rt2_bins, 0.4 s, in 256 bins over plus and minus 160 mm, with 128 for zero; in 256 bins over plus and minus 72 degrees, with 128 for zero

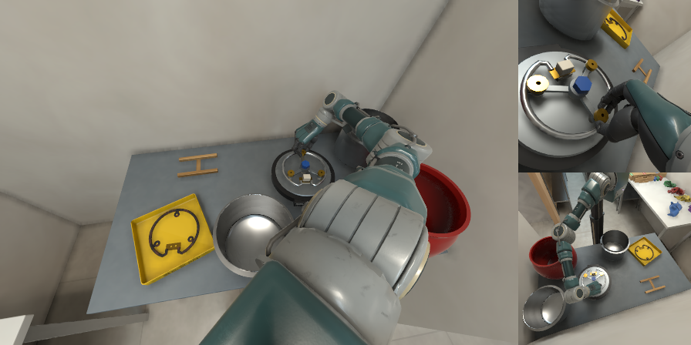R 314 -580 104, 0 -1 -100, 38 92 -1, 19, tips 14 31 124, 24 65 125, 6 65 124, -10 40 63, -21 39 57. Base. Head -48 56. Camera 100 -60 733, 37 -41 -83, -74 -67 0

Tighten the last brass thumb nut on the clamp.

0 127 129 127 128 128 53 244 128 129 128 128 127 128 128 128 128 128 128 126 127 129 126 128 128 128 128 128
